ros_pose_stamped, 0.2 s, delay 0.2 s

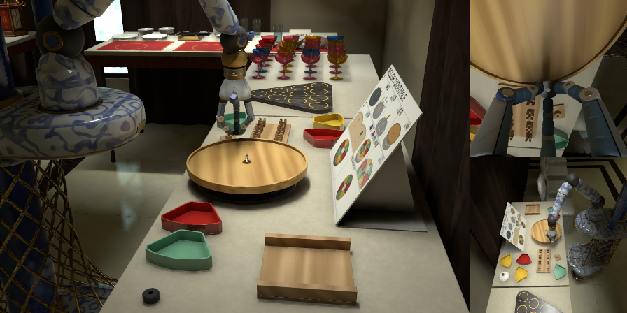R 454 177 92, 0 1 -100, -92 39 1, 20, tips 0 -17 145, 16 9 145, -17 9 146. Base. Camera 682 -1132 574, -16 91 -39, 99 16 -2
pose: {position: {x: 0.4541, y: 0.1768, z: 0.0921}, orientation: {x: -0.552, y: 0.834, z: 0.003, w: 0.000}}
gripper: {position: 0.0204}
thumb: {thumb_x: 0.0000, thumb_y: -0.0173, thumb_z: 0.1455}
index: {index_x: 0.0156, index_y: 0.0093, index_z: 0.1454}
middle: {middle_x: -0.0172, middle_y: 0.0085, middle_z: 0.1455}
base: {forward: 0.0000, left: 0.0000, turn_left: 0.000}

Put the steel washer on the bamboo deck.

pose: {position: {x: 0.4922, y: 0.0696, z: 0.1101}, orientation: {x: -0.438, y: 0.899, z: 0.000, w: -0.001}}
gripper: {position: 0.0059}
thumb: {thumb_x: 0.0000, thumb_y: -0.0087, thumb_z: 0.1414}
index: {index_x: 0.0042, index_y: 0.0024, index_z: 0.1390}
middle: {middle_x: -0.0046, middle_y: 0.0022, middle_z: 0.1390}
